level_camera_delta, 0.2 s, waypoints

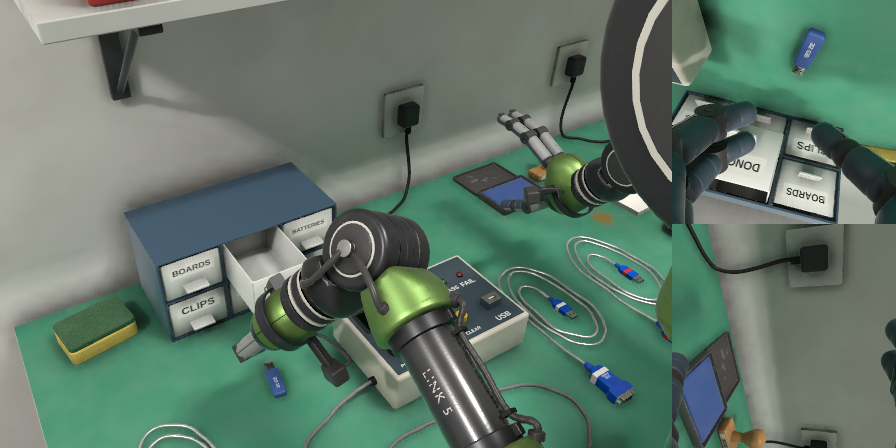R 273 508 860, -51 18 84, -9 -98 15, 126, tips 0 -75 146, 12 74 147, -12 74 147. L -68 547 532, -20 81 56, -83 17 -54, 37, tips 0 27 146, 12 -26 146, -12 -27 147. Camera 655, 0 59 81, 100 0 0

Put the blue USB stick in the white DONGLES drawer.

R500500500t500500500i500500500m500500500 L495543486505494495499t500500500i500500500m500500500
